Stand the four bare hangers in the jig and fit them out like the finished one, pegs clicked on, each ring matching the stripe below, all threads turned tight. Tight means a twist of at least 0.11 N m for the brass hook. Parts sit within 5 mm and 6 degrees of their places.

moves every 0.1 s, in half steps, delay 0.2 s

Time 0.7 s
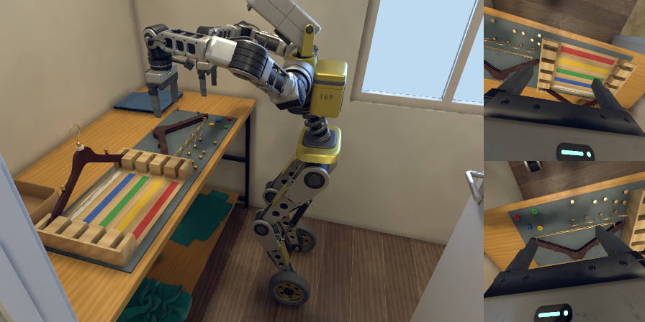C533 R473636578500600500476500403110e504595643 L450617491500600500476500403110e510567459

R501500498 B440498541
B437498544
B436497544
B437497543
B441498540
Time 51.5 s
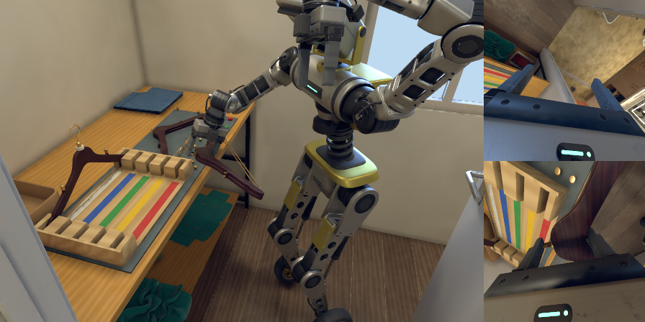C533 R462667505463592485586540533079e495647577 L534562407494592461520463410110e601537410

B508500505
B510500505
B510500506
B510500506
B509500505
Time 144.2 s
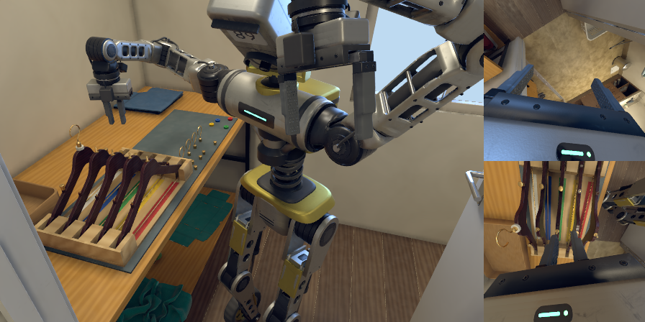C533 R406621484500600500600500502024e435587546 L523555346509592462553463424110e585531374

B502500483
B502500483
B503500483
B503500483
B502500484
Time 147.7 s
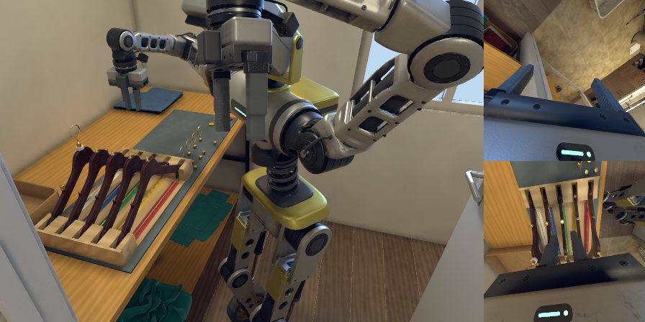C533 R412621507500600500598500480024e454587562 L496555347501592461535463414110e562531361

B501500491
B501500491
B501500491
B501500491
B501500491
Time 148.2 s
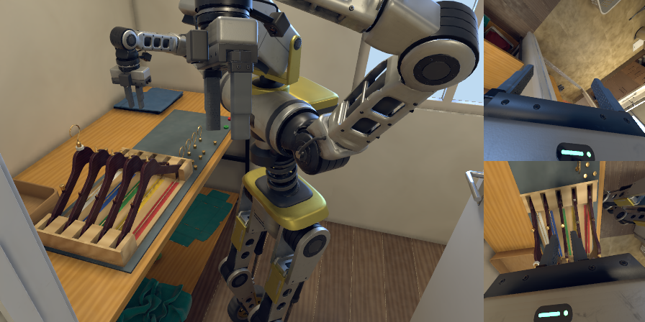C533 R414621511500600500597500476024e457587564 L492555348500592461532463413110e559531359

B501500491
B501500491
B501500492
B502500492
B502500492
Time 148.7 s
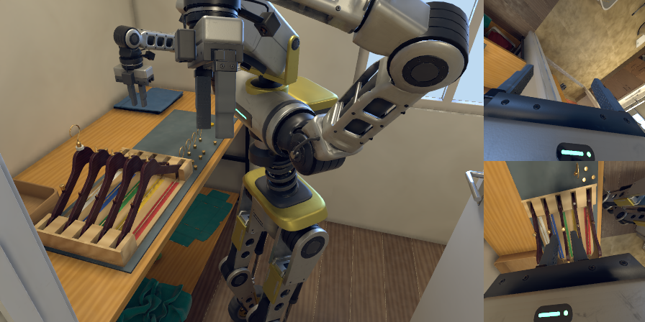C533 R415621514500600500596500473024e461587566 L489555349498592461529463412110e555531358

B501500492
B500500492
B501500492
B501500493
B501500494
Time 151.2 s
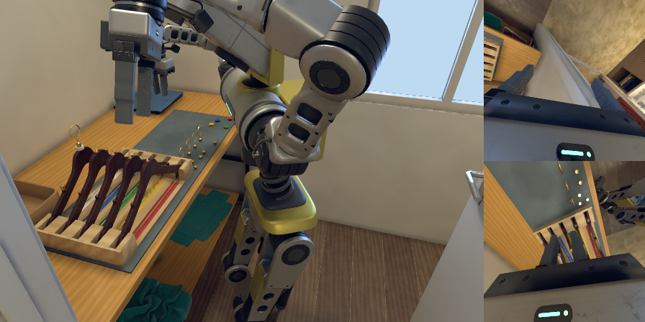C533 R432621540500600500585500447024e490587577 L456555361487592463503463407110e523530351

B508500433
B507500441
B506500452
B505499465
B503500480
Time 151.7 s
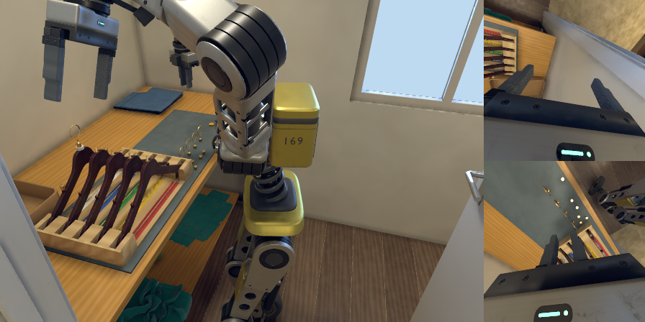C533 R451621558500600500570500429024e517587580 L432555378479592467481463409110e495530353

R498500499 L501500498
L504500495
hold
hold
hold
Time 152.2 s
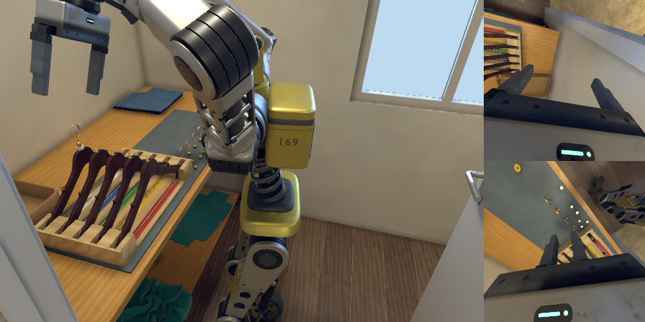C533 R454621560500600500568500426024e520587580 L429555381478592468478463410110e491531353

hold
R501488488
R502486474500498500500
R501524456500492500500
R501570443500484500500
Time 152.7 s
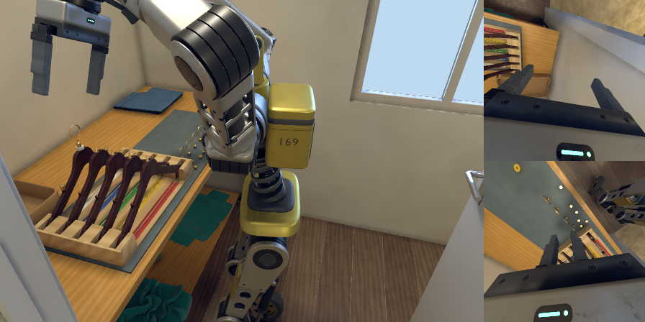C533 R454619557500600500568500427024e519588580 L429555381478592467478463410110e491531353

R502600441500476500500
R501610446500470500500
R501614448500468500500
R503614450499468502500
R503612450497468500500
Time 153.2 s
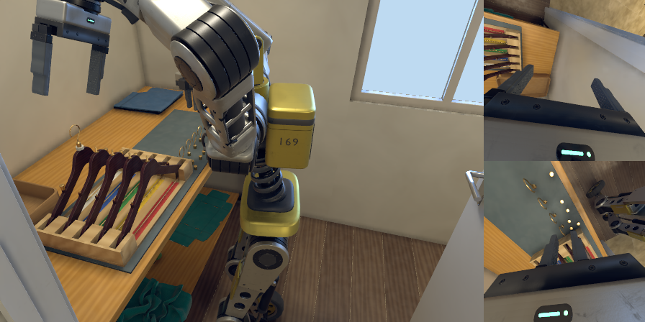C533 R454648541500600501585500447024e515589581 L429555381478592467478463410110e491531353

R501610448500468500500
R501608446500472500500
R501600448499478502500
R502580464499486502500
R502558481
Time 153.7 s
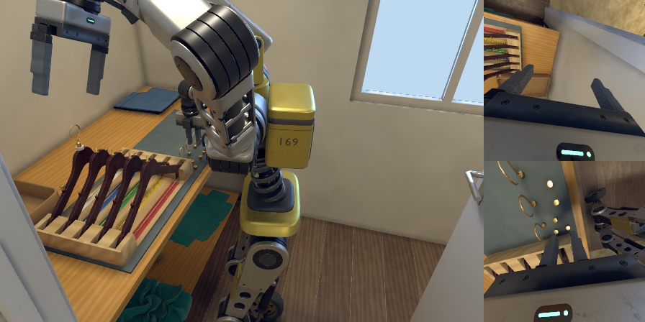C533 R455675528500600500595500468024e501601580 L429555381478592467478463410110e491531353

R500530493
hold
hold
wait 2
R497524500e485502496
R494546501e482514494
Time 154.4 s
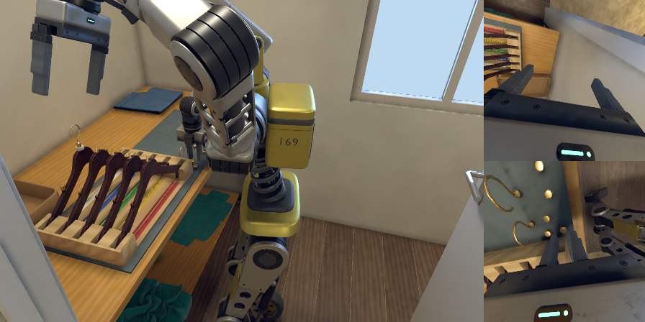C533 R455682525500600500596500471024e498605579 L429555381478592467478463410110e491531353

R496548502
R500540503
R502524501
R498508499500500500476
hold
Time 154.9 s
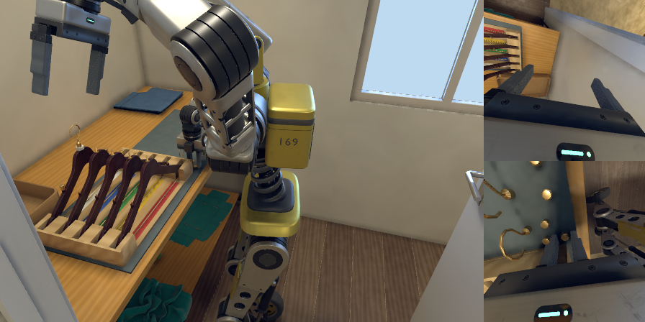C533 R455693526500600500596500471024e495609578 L429555381478592467478463410110e491531353

hold
hold
R500496500
R500478500
R500454500
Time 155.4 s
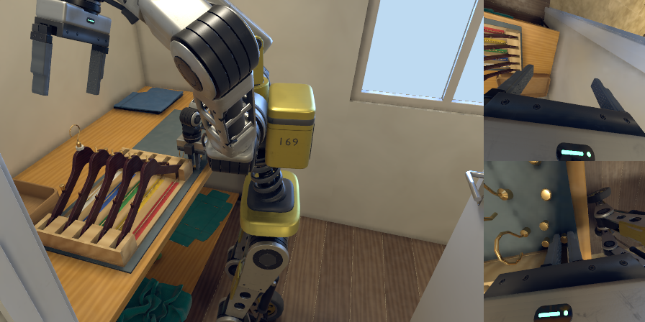C533 R454693526500600500596500471013e495609578 L429555381478592467478463410110e491531353

R495424494
R487398488
R475386476
R462388464
R447398447
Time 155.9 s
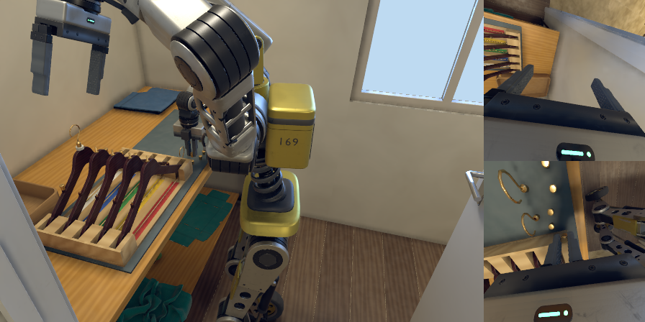C533 R450668522500600500596500471013e495603579 L429555381478592467478463410110e491531353

R434408438
R426420429e380500450
R421432423
R416444419
R414452415e396472419
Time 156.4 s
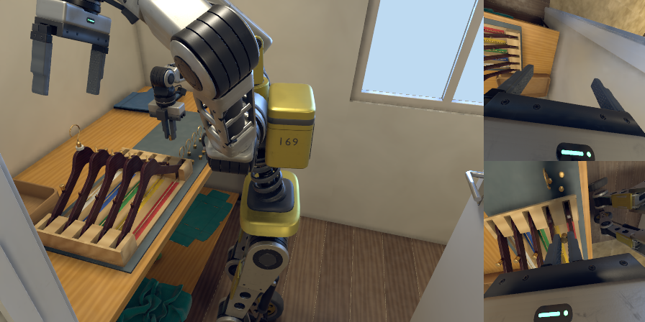C533 R431645504501600500596499471013e467604569 L429555381478592467478463410110e491530353

R412458414e408460416
R409462414e419454409
R408472413e429454404
R406478412
R406488412
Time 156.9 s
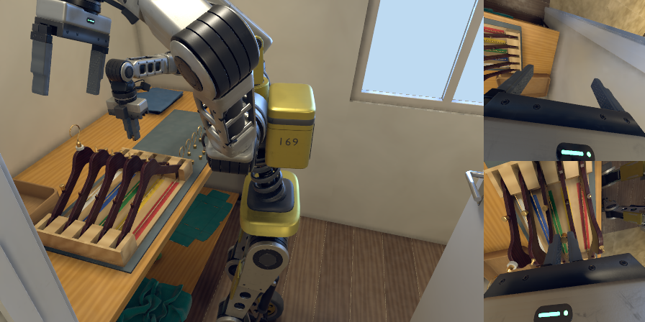C533 R406635480501600500596499471013e443594545 L429555381478592467478463410110e491531353

R408500413
R411518415
R416536422500500503500
R429562434
R444586451
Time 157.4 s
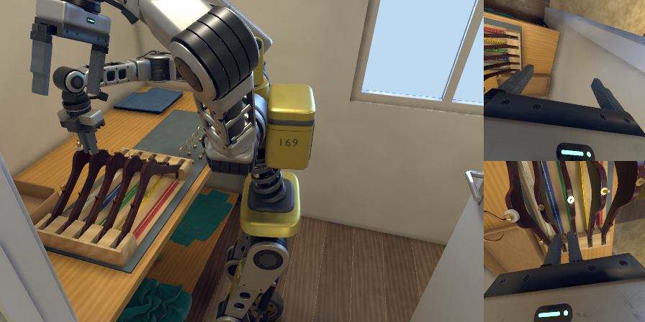C533 R385637460501600500596499470013e432592513 L429555381478592467478463410110e491531354

R466588472
R484574491
R496546502
R500520503
R500504500
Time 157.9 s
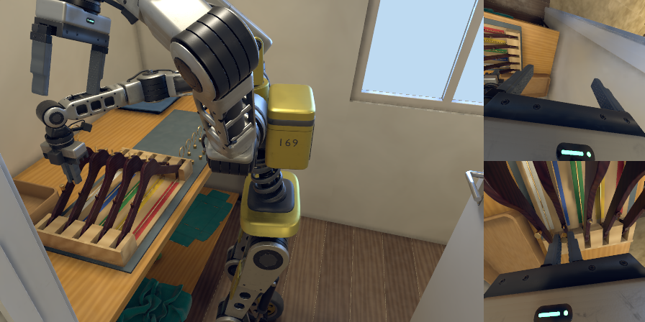C533 R377656453500600500596500470013e433600498 L429555381478592467478463410110e491531354

hold
hold
hold
R500510503
R501520506
R501522506
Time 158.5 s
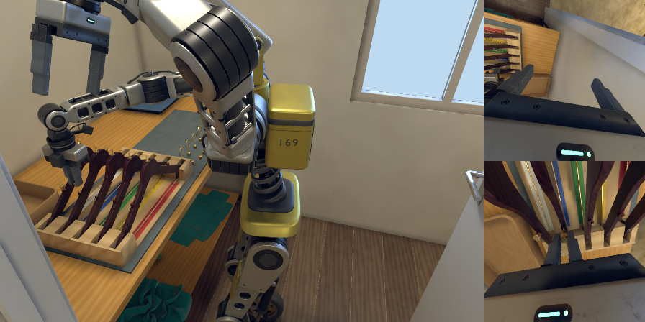C533 R377657453500600500596500470013e433600498 L429555381478592467478463410110e491531354

R500518503
R500512500
R500510500
R500510500
R500508500
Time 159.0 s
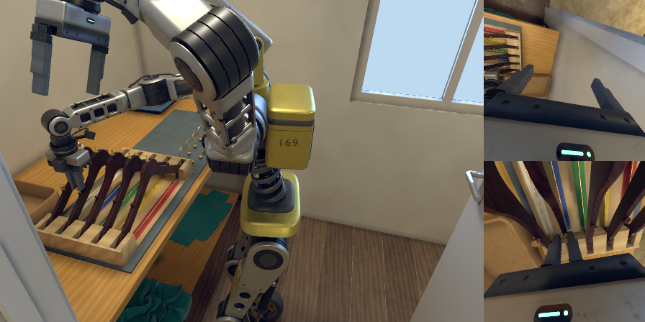C533 R377661453500600500596500470013e433603499 L429555381478592467478463410110e491531354

R500508500
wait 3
R502512501
R499514502
R499508502
R502504501
R502502501
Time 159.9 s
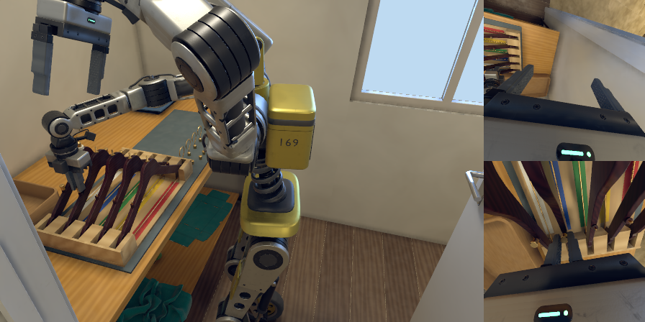C533 R377662453500600500596500470013e433603498 L429555381478592467478463410110e491531354

R499502502500500500510
hold
hold
hold
R500498500
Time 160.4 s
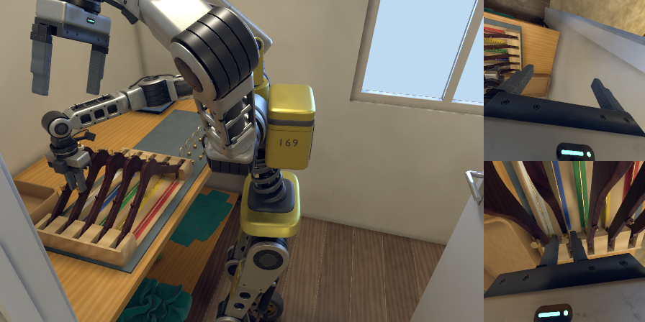C533 R377662453500600500596500470023e433603499 L429555381478592467478463410110e491531354

R500484500
R500470500
R500474500
hold
R500498500
R500500500500500500477
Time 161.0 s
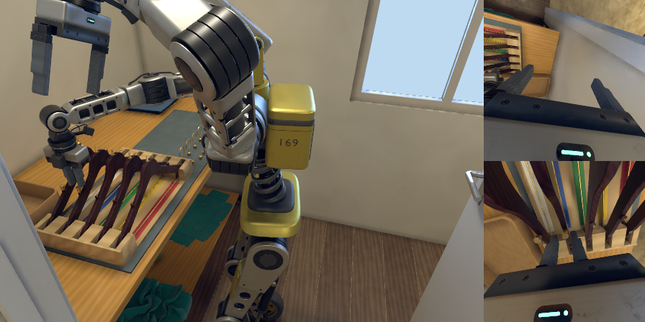C533 R377657453500600500596500471023e433601499 L429555381478592467478463410110e491531354

hold
hold
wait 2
R500506500
R500512500
R500516500
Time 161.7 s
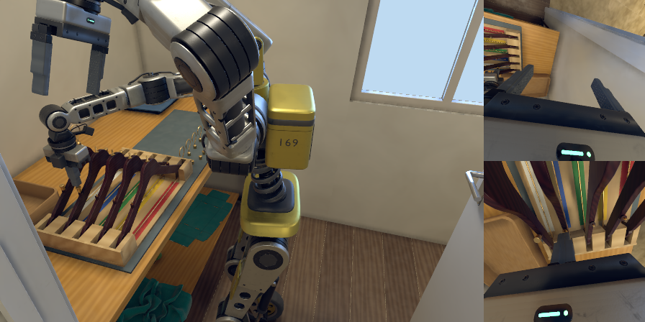C533 R377658453500600500596500471000e433601499 L429555381478592467478463410110e491531354

R500516500
R501518498
R500526500
R500532500
R502534501
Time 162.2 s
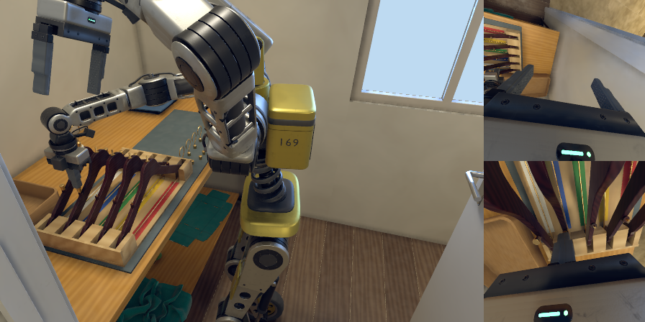C533 R377660453499600500596501471000e433602499 L430555381478592467478463410110e491531354

R502534501
R500528500
hold
hold
R500512500
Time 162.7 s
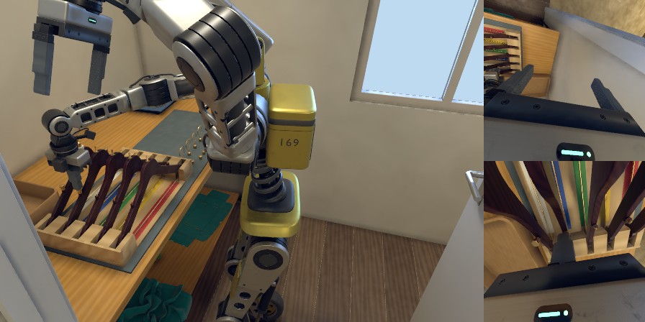C533 R377661453499600500596501471000e433603499 L430555381477592467478463410110e491531353

R500494500500500497524
R502472501
R504446505500500500500e493466512
R516420519
R531408536
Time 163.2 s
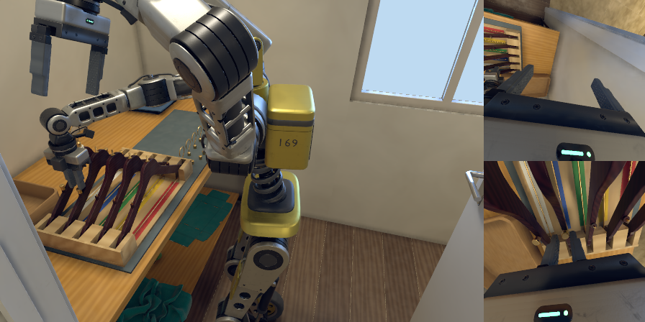C533 R377655454500600500596500471024e433600500 L429555381478592467478463410110e491531354

R551422559
R566442575
R577466588
R583486595e538504626
R588504599
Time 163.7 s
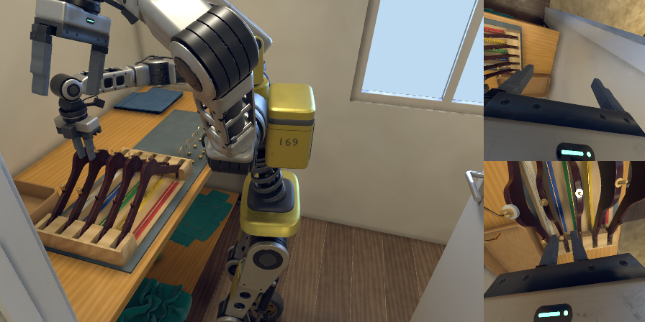C533 R389637467499600500596501471024e435594527 L429555381478592468478463410110e491531353

R590514600
R588524599
R587530598
R585534597
R585538597
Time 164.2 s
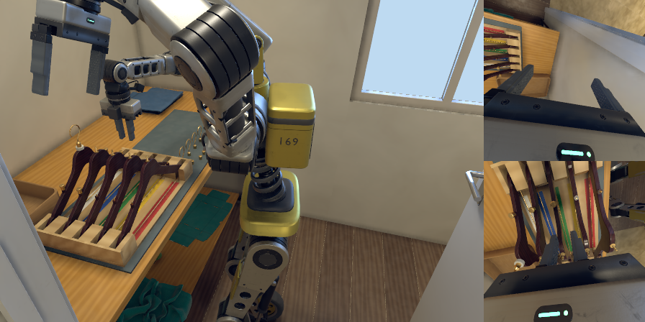C533 R413640494499600500596501471024e452598557 L429555381478592468478463410110e491530353

R583542595
R583544595
R583548593
R580552590
R577560588
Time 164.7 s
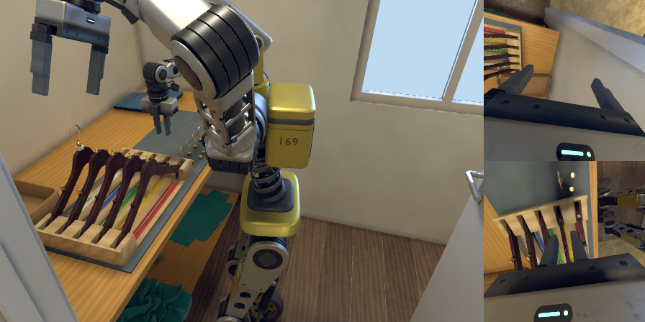C533 R436651519500600500596500471024e484600577 L429555381478592468478463410110e491530353

R573568583
R563582570
R549594554
R529586534
R512568517
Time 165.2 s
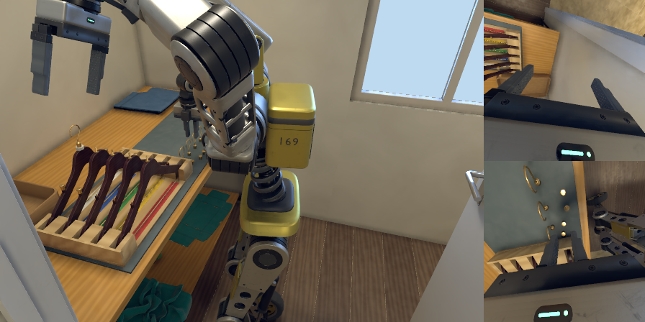C533 R455670540500600500596500471024e511593581 L429555381478592468478463410110e491530353

R502540504
R500514500
hold
hold
hold
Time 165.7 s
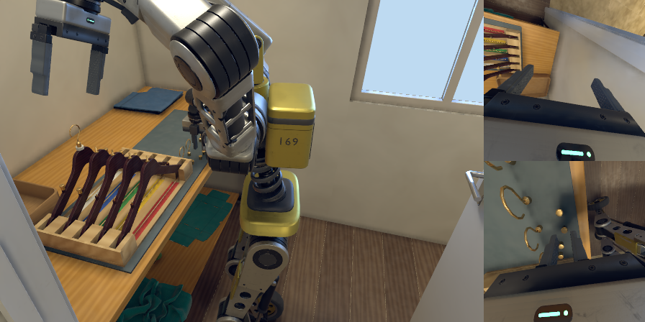C533 R458682544500600500596500471024e510594581 L429555381478592467478463410110e491530353

hold
R498500499
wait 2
R500524500
R500546500
R502550501
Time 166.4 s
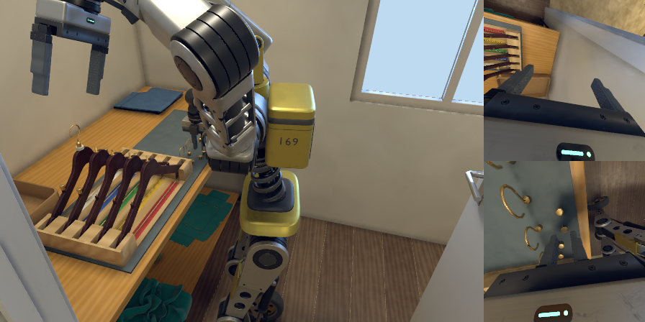C533 R458686544500600500596500471024e509595581 L429555381478592467478463410110e491530353

R502540501
R500524500
R500508500500500500476
hold
hold
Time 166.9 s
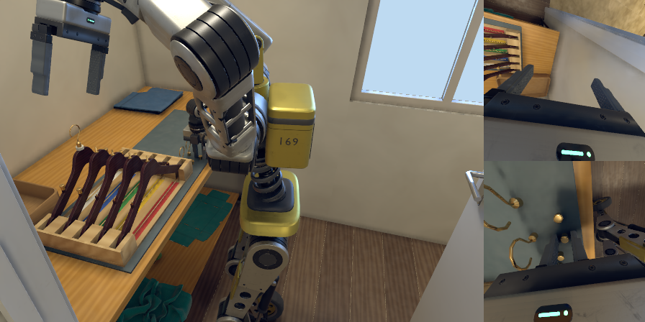C533 R458693544500600500596500471016e506599581 L429555381478592467478463410110e491530353

hold
R500496500
R500480500
R498458499
R495428494
R489402484
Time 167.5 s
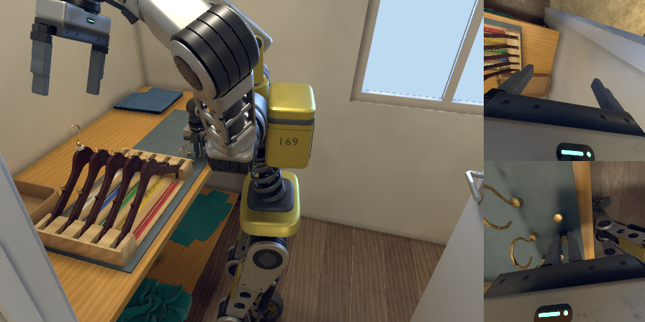C533 R458690544500600500596500471013e507597581 L429555381478592467478463410110e491530353

R482392471
R471392458
R459400442
R450410427e411522495
R443424417e384518485
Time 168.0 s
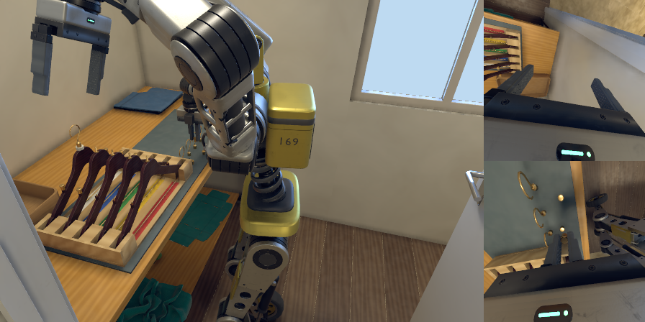C533 R452663536500600500596500471013e505595581 L429555381478592467478463410110e491530353

R439434411e370510473
R435444406
R434450405
R433458402
R432464401
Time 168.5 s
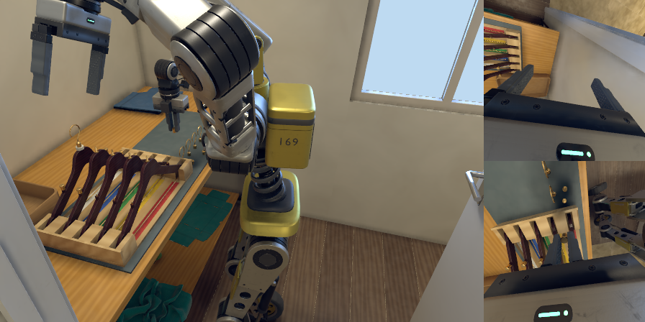C533 R436645513500600500596500471013e471598572 L429555381478592467478463410110e491531353

R431468398
R430472397
R430480397
R430486397
R430496397e445486393
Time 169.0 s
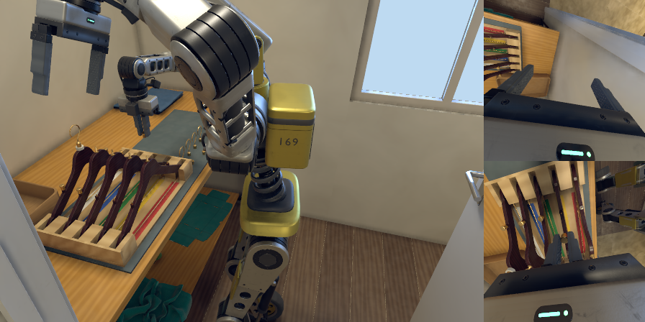C533 R417635486501600500596499470013e444596547 L429555381478592467478463410110e491531353

R427506397e456488392
R429524399e466494389
R435544406
R447568425
R461586446
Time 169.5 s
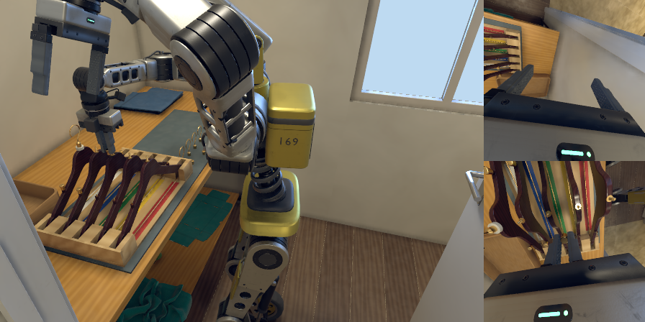C533 R398637458501600500596499470013e433594517 L429555381478592467478463410110e491531353

R478582473
R490564493
R497536500
hold
R500502500
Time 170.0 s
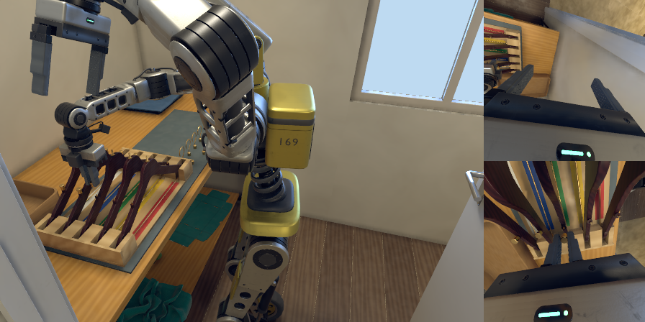C533 R391656449501600500596500470013e433602508 L429555381478592467478463410110e491531353

R499502502
R499504502
R499512504
R499520504
R500522503
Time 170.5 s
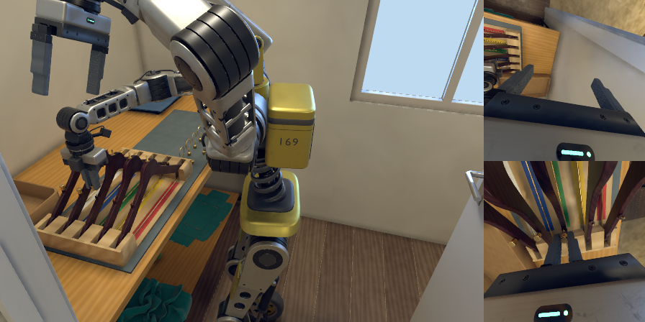C533 R391657449500600500596500471013e433603508 L429555381478592467478463410110e491531353

R499518502
R500512500
R500510500
R500508500
R500510500
